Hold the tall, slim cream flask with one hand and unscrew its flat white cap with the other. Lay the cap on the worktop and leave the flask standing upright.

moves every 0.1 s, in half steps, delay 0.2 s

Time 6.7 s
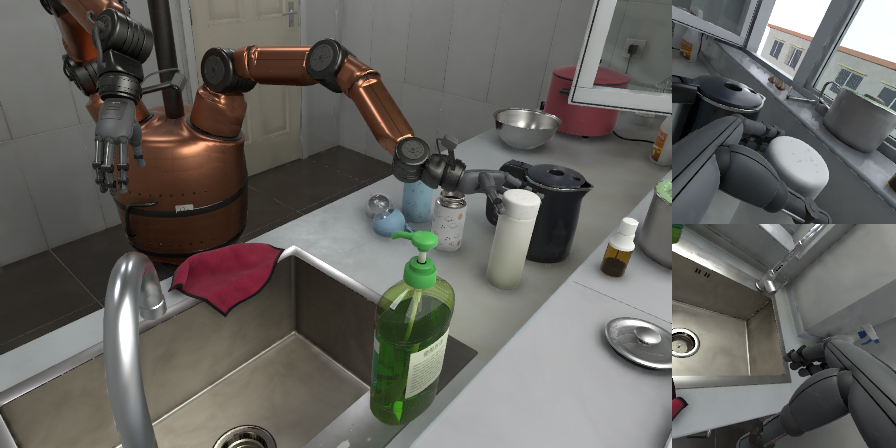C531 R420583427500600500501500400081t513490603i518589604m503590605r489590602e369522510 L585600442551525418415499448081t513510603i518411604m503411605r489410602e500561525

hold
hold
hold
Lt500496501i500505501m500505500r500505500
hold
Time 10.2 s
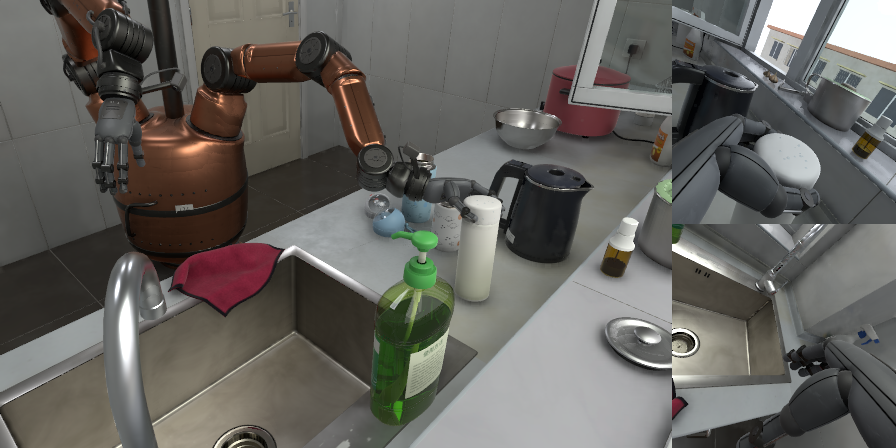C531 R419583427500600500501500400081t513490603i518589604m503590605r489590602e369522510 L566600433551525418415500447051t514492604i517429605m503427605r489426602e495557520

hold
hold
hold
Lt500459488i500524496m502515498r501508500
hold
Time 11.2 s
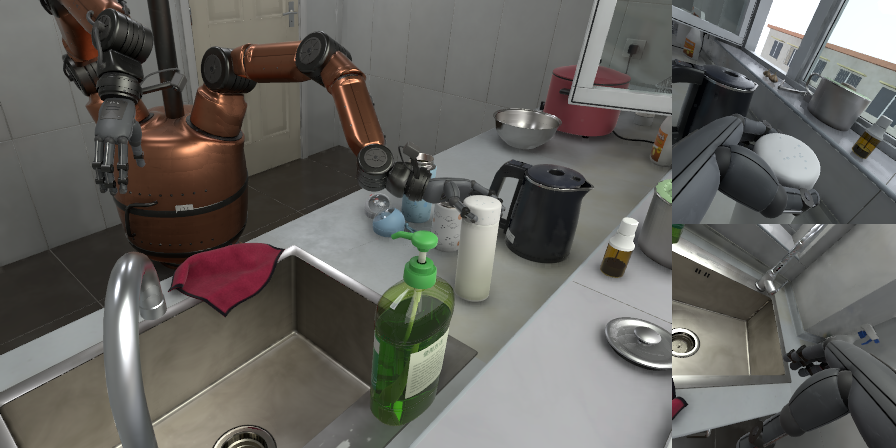C531 R419583427500600500501500400081t513490603i518589604m503590605r489590602e369522510 L566600433551525418415500447052t514492604i518429605m504427605r490426602e495557520

L498504501502498499500t500503500i499496500m500496500r500495500
L500504500500498500500t499511500i500489500m500488500r500489500
L500502500t499518497i500485499m500485500r500486500
L501514497497500497500t499513498i500490499
L503530492494504496500t500505499i500494499
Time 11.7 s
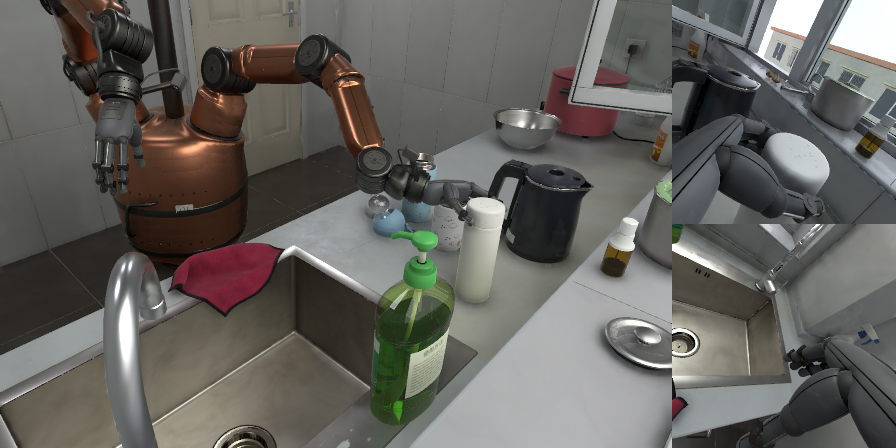C531 R420583427500600500501500400081t513490603i518589604m503590605r489590602e369522510 L566601433553525419416500445071t513502604i517420605m503418605r489418602e494558519

L506540489491504495500m500499500
L507542491491502493500
L504542490491500493500
L504542490491500495500
L503538490491500495500
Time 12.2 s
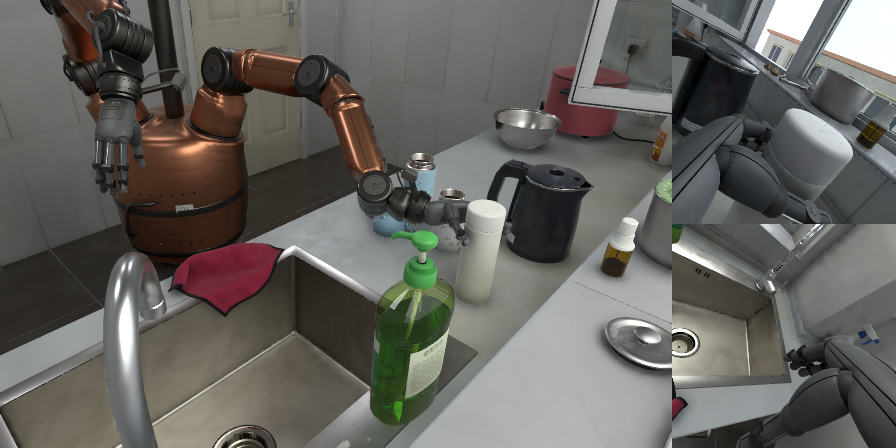C531 R420583427500600500501500400081t513490603i518589604m503590605r489590602e369522510 L568610430552517416415500447081t513511603i518411604m503410605r489410602e494567516

L503530492492500497500
L501516497
L500504500
L500498500499498498500
hold
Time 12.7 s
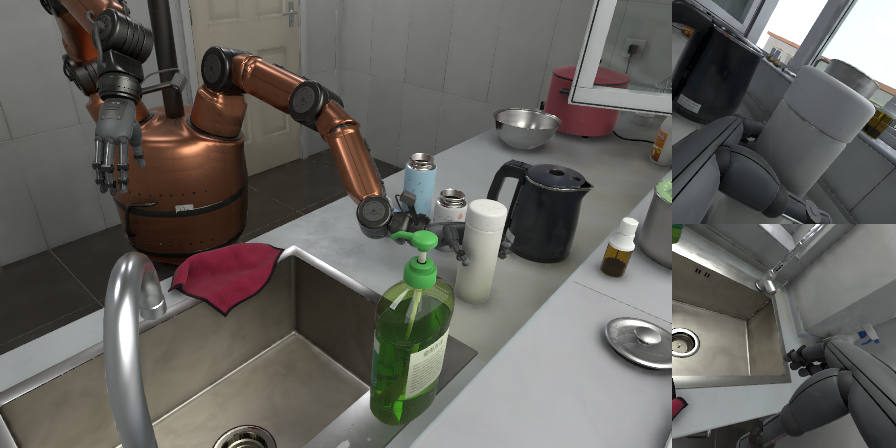C531 R420583427500600500501500400081t513490603i518589604m503590605r489590602e369522510 L568618428553511416415500447081t513511603i518411604m503410605r489410602e491580513

L498500501500500500500
hold
L501498502
hold
hold
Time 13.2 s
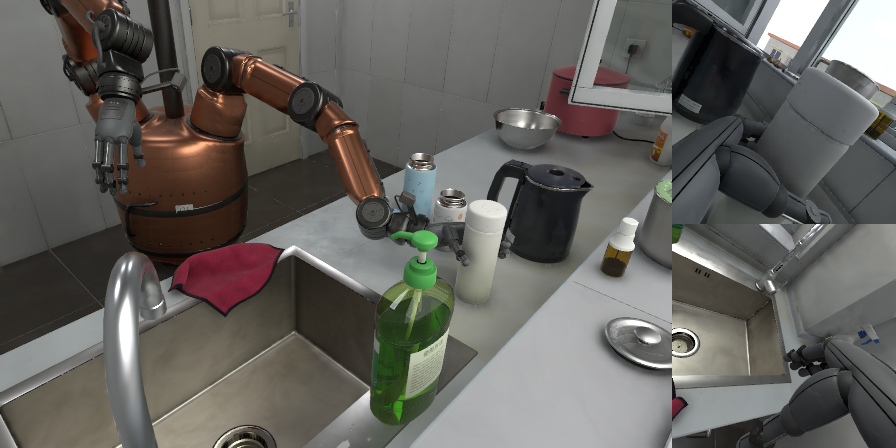C531 R420583427500600500501500400081t513490603i518589604m503590605r489590602e369522510 L568618428553510416415500447081t513511603i518411604m503410605r489410602e490581512

hold
hold
hold
hold
hold
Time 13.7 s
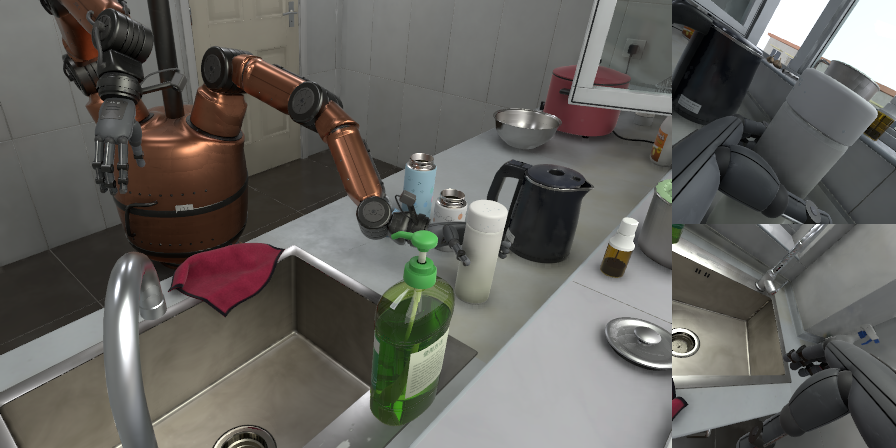C531 R420583427500600500501500400081t513490603i518589604m503590605r489590602e369522510 L568618428553510416415500447081t513511603i518411604m503410605r489410602e490581512

hold
hold
hold
hold
hold
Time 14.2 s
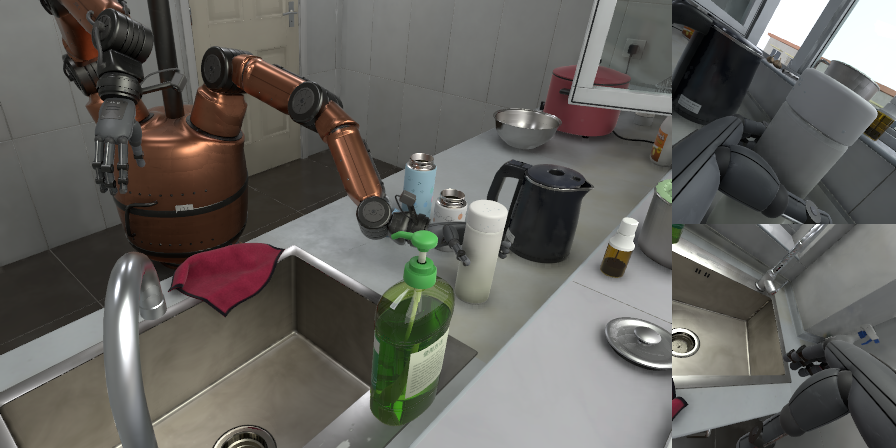C531 R420583427500600500501500400081t513490603i518589604m503590605r489590602e369522510 L568618428553510416415500447081t513511603i518411604m503410605r489410602e490581512

hold
hold
hold
hold
hold
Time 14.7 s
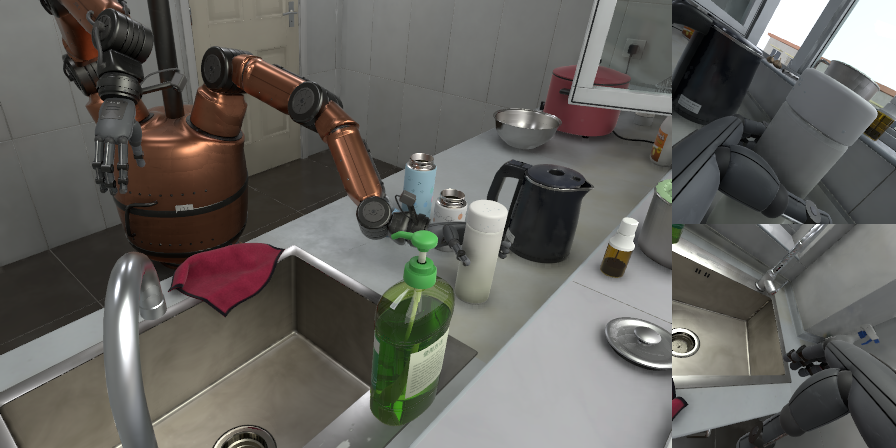C531 R420583427500600500501500400081t513490603i518589604m503590605r489590602e369522510 L568618428553510416415500447081t513511603i518411604m503410605r489410602e490581512

hold
hold
hold
hold
hold
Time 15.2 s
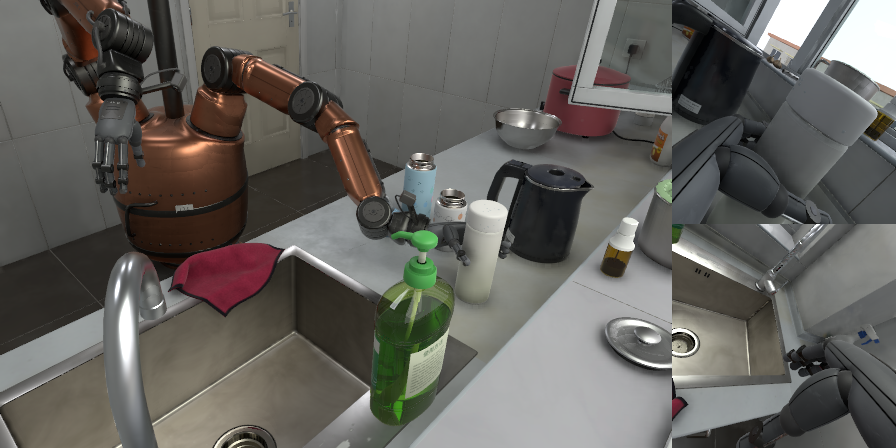C531 R420583427500600500501500400081t513490603i518589604m503590605r489590602e369522510 L568618428553510416415500447081t513511603i518411604m503410605r489410602e490581512

hold
hold
hold
hold
hold
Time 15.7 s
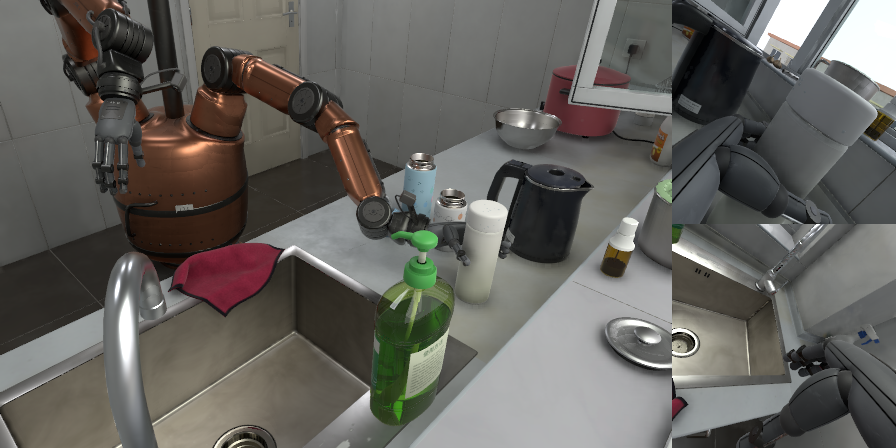C531 R420583427500600500501500400081t513490603i518589604m503590605r489590602e369522510 L568618428553510416415500447081t513511603i518411604m503410605r489410602e490581512

hold
hold
hold
hold
hold
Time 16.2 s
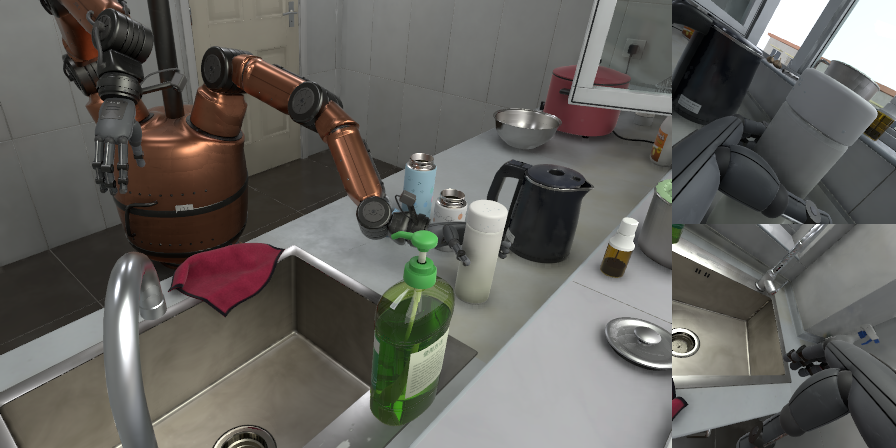C531 R420583427500600500501500400081t513490603i518589604m503590605r489590602e369522510 L568618428553510416415500447081t513511603i518411604m503410605r489410602e490581512

hold
hold
hold
hold
hold
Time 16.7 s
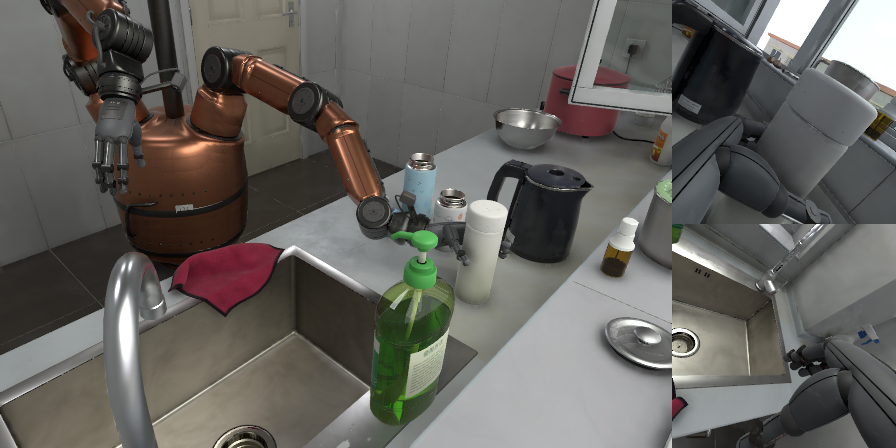C531 R420583427500600500501500400081t513490603i518589604m503590605r489590602e369522510 L568618428553510416415500447081t513511603i518411604m503410605r489410602e490581512

hold
hold
hold
hold
hold
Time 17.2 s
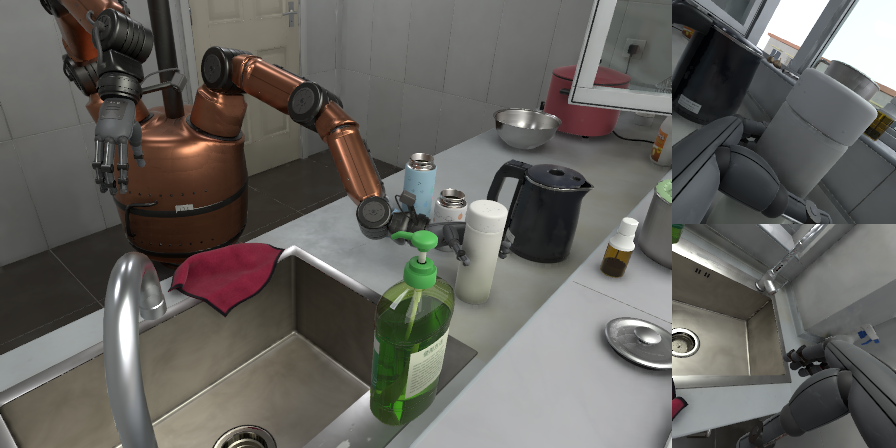C531 R420583427500600500501500400081t513490603i518589604m503590605r489590602e369522510 L568618428553510416415500447081t513511603i518411604m503410605r489410602e490581512

hold
hold
hold
hold
hold
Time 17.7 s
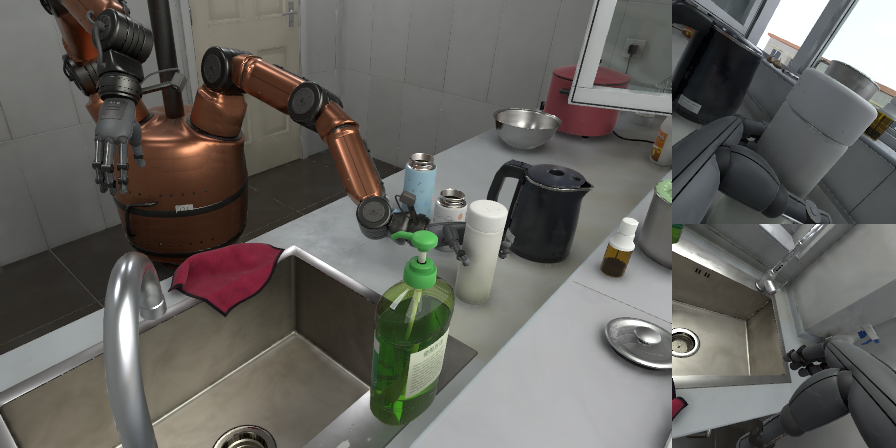C531 R420583427500600500501500400081t513490603i518589604m503590605r489590602e369522510 L568618428553510416415500447081t513511603i518411604m503410605r489410602e490581512

hold
hold
hold
hold
hold
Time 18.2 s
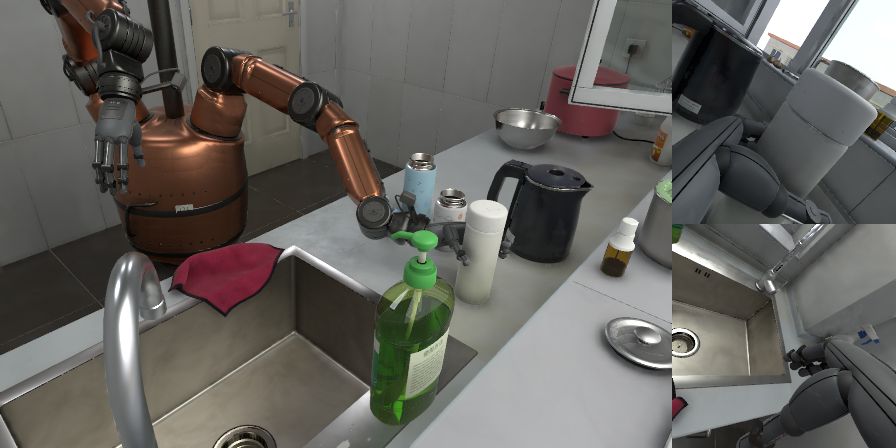C531 R420583427500600500501500400081t513490603i518589604m503590605r489590602e369522510 L568618428553510416415500447081t513511603i518411604m503410605r489410602e490581512

hold
hold
hold
hold
hold
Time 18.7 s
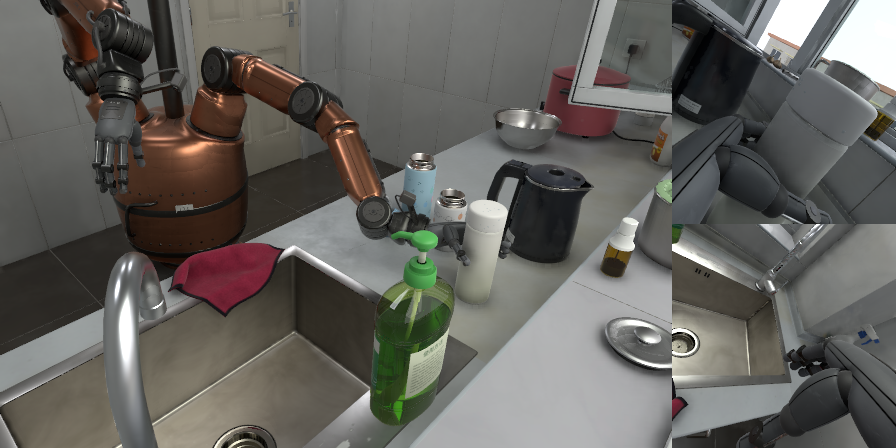C531 R420583427500600500501500400081t513490603i518589604m503590605r489590602e369522510 L568618428553510416415500447081t513511603i518411604m503410605r489410602e490581512

hold
hold
hold
hold
hold
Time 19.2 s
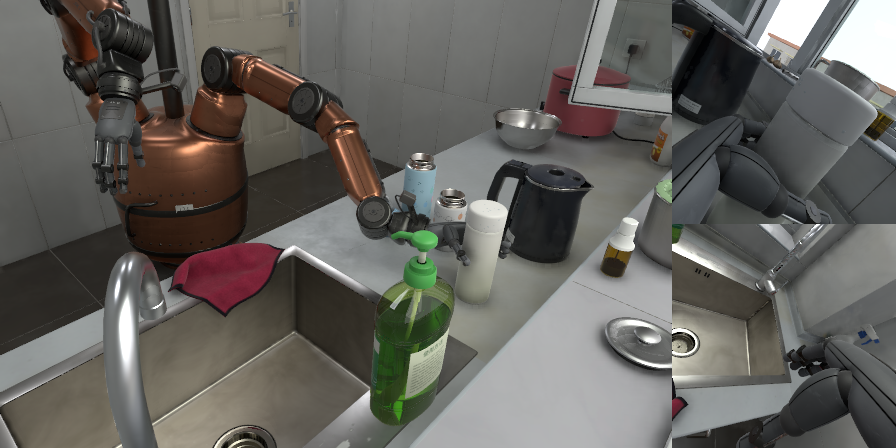C531 R420583427500600500501500400081t513490603i518589604m503590605r489590602e369522510 L568618428553510416415500447081t513511603i518411604m503410605r489410602e490581512

hold
hold
hold
hold
hold
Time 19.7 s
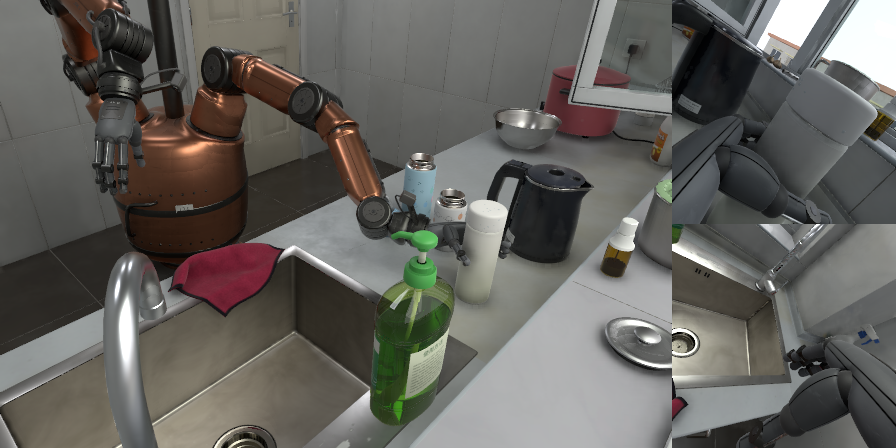C531 R420583427500600500501500400081t513490603i518589604m503590605r489590602e369522510 L568618428553510416415500447081t513511603i518411604m503410605r489410602e490581512

hold
hold
hold
hold
hold
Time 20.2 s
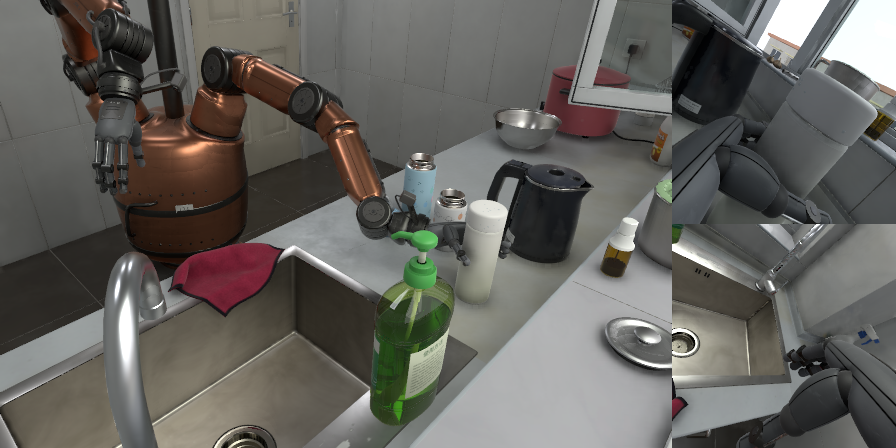C531 R420583427500600500501500400081t513490603i518589604m503590605r489590602e369522510 L568618428553510416415500447081t513511603i518411604m503410605r489410602e490581512

hold
hold
hold
hold
hold
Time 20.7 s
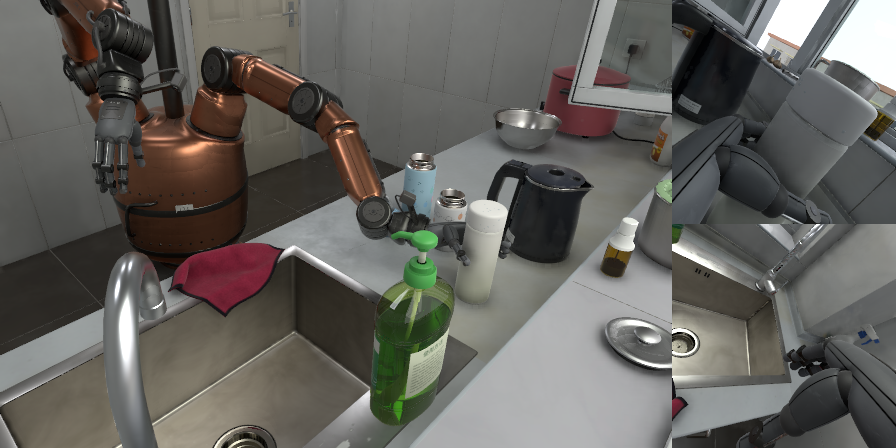C531 R420583427500600500501500400081t513490603i518589604m503590605r489590602e369522510 L568618428553510416415500447081t513511603i518411604m503410605r489410602e490581512

hold
hold
hold
hold
hold
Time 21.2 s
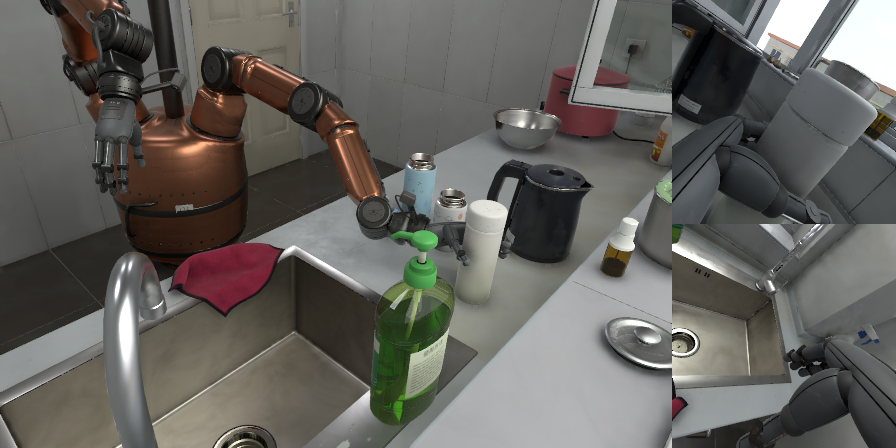C531 R420583427500600500501500400081t513490603i518589604m503590605r489590602e369522510 L568618428553510416415500447081t513511603i518411604m503410605r489410602e490581512

hold
hold
hold
hold
hold
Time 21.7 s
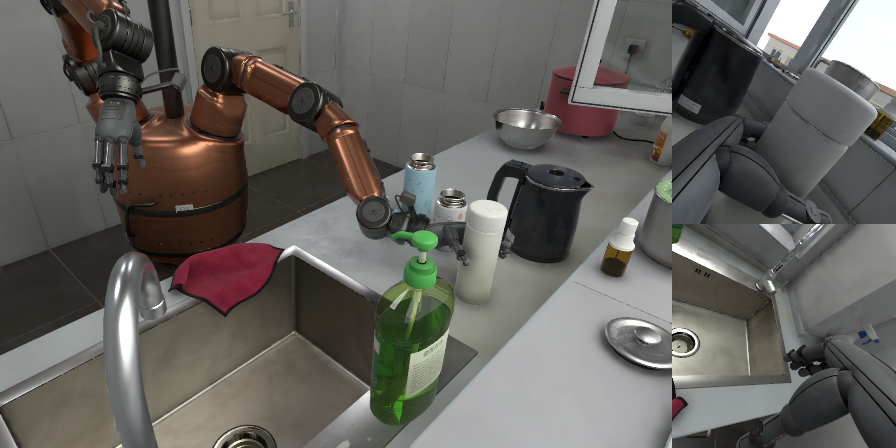C531 R420583427500600500501500400081t513490603i518589604m503590605r489590602e369522510 L568618428553510416415500447081t513511603i518411604m503410605r489410602e490581512

hold
hold
hold
hold
hold
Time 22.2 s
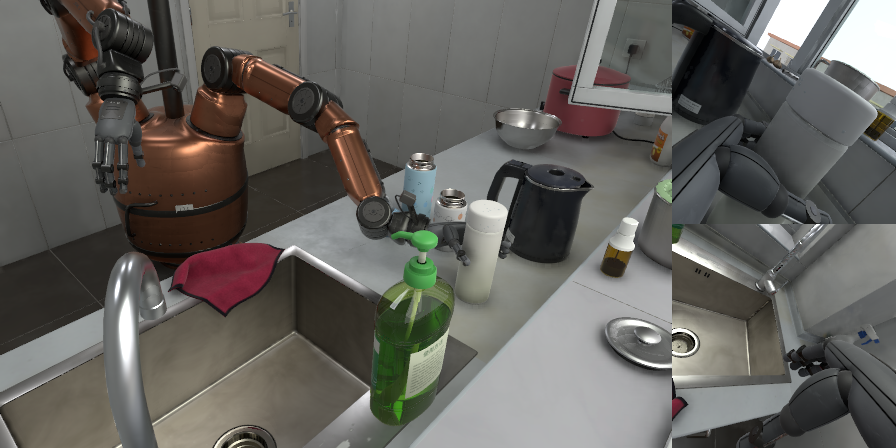C531 R420583427500600500501500400081t513490603i518589604m503590605r489590602e369522510 L568618428553510416415500447081t513511603i518411604m503410605r489410602e490581512

hold
hold
hold
hold
hold
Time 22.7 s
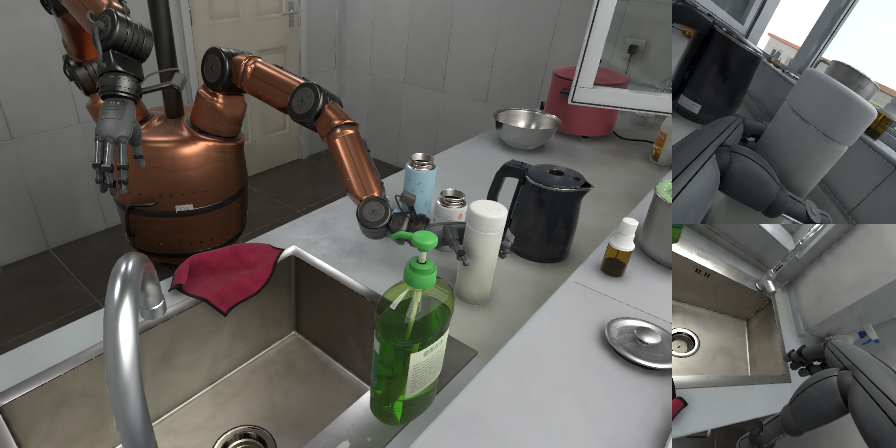C531 R420583427500600500501500400081t513490603i518589604m503590605r489590602e369522510 L568618428553510416415500447081t513511603i518411604m503410605r489410602e490581512

hold
hold
hold
hold
hold
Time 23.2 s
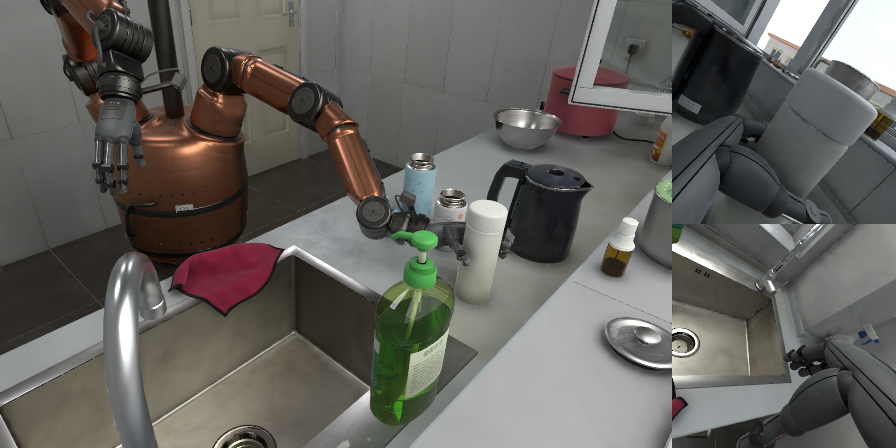C531 R420583427500600500501500400081t513490603i518589604m503590605r489590602e369522510 L568618428553510416415500447081t513511603i518411604m503410605r489410602e490581512

hold
hold
hold
hold
hold
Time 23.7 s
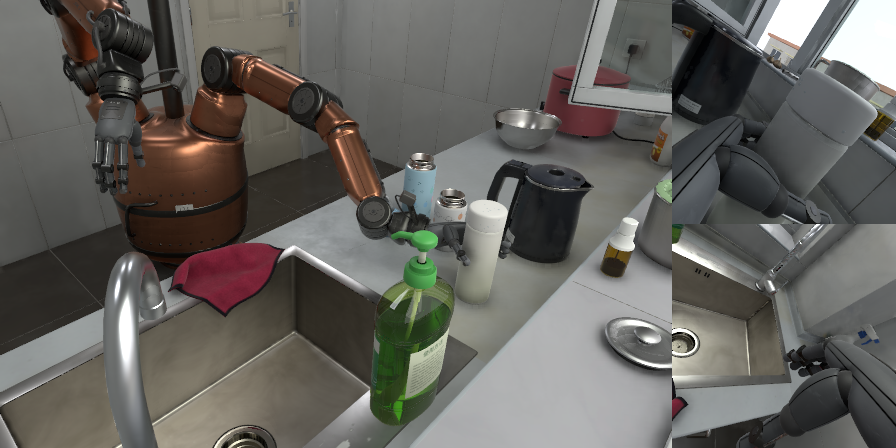C531 R420583427500600500501500400081t513490603i518589604m503590605r489590602e369522510 L568618428553510416415500447081t513511603i518411604m503410605r489410602e490581512

hold
hold
hold
hold
hold
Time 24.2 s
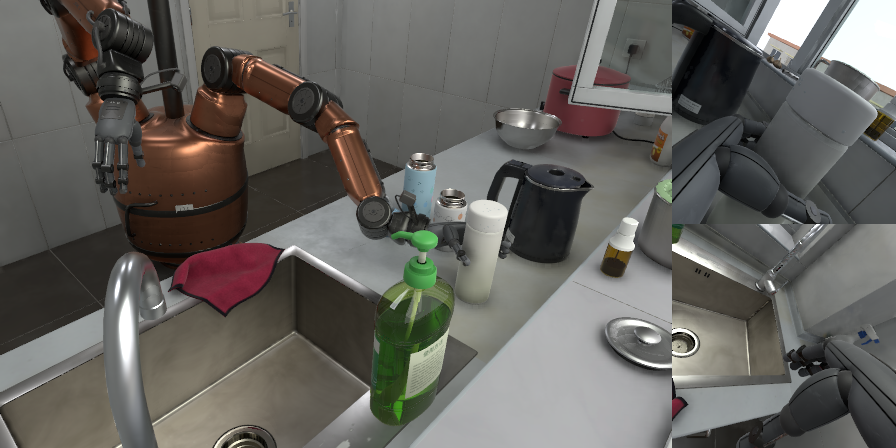C531 R420583427500600500501500400081t513490603i518589604m503590605r489590602e369522510 L568618428553510416415500447081t513511603i518411604m503410605r489410602e490581512

hold
hold
hold
hold
hold
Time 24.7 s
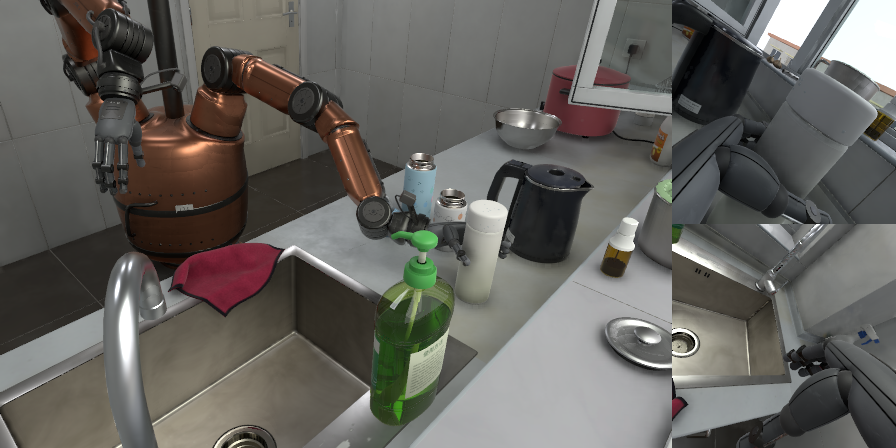C531 R420583427500600500501500400081t513490603i518589604m503590605r489590602e369522510 L568618428553510416415500447081t513511603i518411604m503410605r489410602e490581512

hold
hold
hold
hold
hold
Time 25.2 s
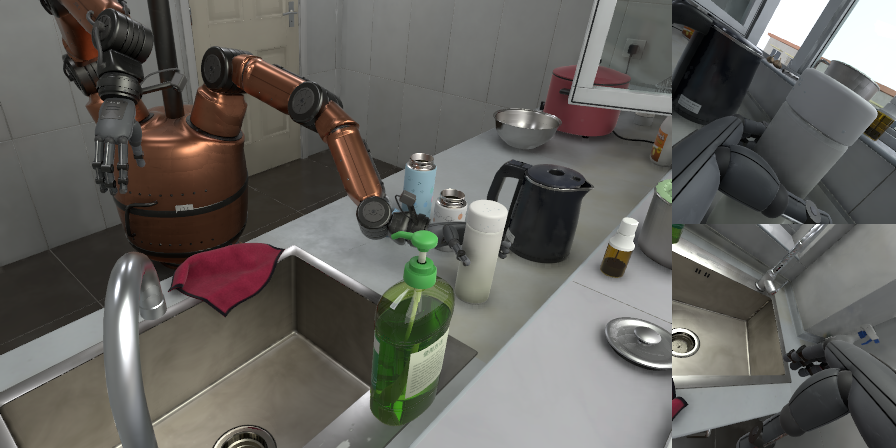C531 R420583427500600500501500400081t513490603i518589604m503590605r489590602e369522510 L568618428553510416415500447081t513511603i518411604m503410605r489410602e490581512

hold
hold
hold
hold
hold
